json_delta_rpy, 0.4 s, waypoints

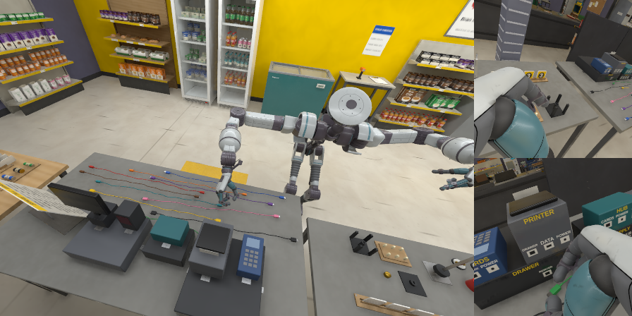R 754 -575 152, 41 58 -70, 83 -56 1, 11, tips 24 36 133, 26 81 135, 9 55 93. L 437 527 343, -20 -74 -64, -97 25 2, 85, tips 21 14 152, 22 -129 153, 8 -54 93. Base. Camera 1333 -504 1013, -74 -9 -67, -20 98 9

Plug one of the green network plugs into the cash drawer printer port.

{"right": {"position": {"x": 16.7, "y": -5.3, "z": -2.4}, "rotation": {"roll": 0.2, "pitch": 0.2, "yaw": -8.1}, "grip": 0.12, "thumb": {"thumb_x": 0.5, "thumb_y": -3.0, "thumb_z": 0.0}, "index": {"index_x": 0.0, "index_y": 2.0, "index_z": 0.0}, "middle": {"middle_x": 0.2, "middle_y": -0.4, "middle_z": -0.6}}, "left": {"position": {"x": 0.4, "y": -0.4, "z": 0.0}, "thumb": {"thumb_x": 0.1, "thumb_y": -0.5, "thumb_z": -0.1}, "index": {"index_x": -0.1, "index_y": -0.2, "index_z": 0.0}, "middle": {"middle_x": -0.1, "middle_y": -0.6, "middle_z": -0.2}}, "base": {"forward": 0.1, "left": -0.1, "turn_left": 0.0}}
